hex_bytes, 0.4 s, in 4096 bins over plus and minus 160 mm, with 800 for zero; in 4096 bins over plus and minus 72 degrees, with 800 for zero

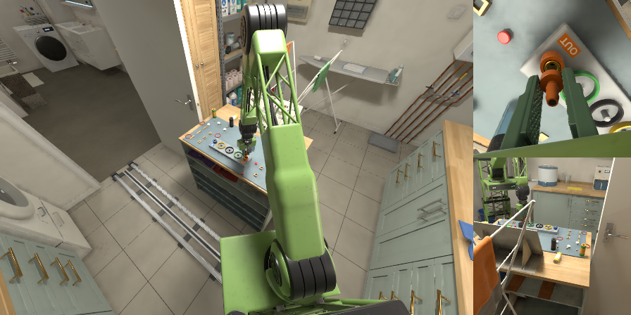R 61 830 720, 0 100 0, -91 0 -41, 24. Base. Head -8 50. Camera 1759, 0 77 64, 100 0 0

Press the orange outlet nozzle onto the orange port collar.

7FF80187D800800800FE2800800800800800
